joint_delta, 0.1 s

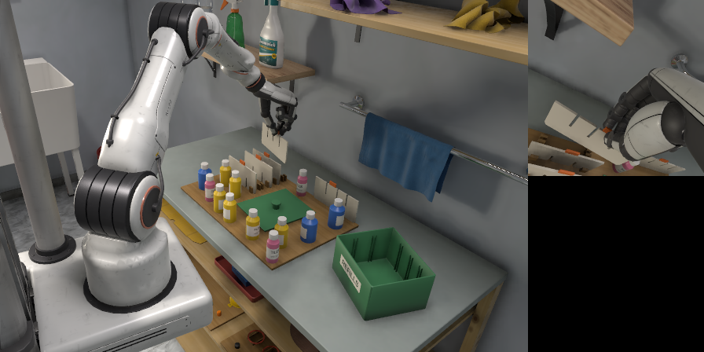R joints -46 43 75 -61 48 68, 669 490 201, 10 1 -100, 99 -4 9, 0, tips 21 57 176, 33 78 178, 9 77 177, -14 58 83, -30 58 75. Torso joints 565. Base. Camera -40 -658 787, 44 75 -50, 88 -48 4

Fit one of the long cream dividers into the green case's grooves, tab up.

R490494478485606514500t502517494i499492497m499493497r499501498l500501498 B500500500
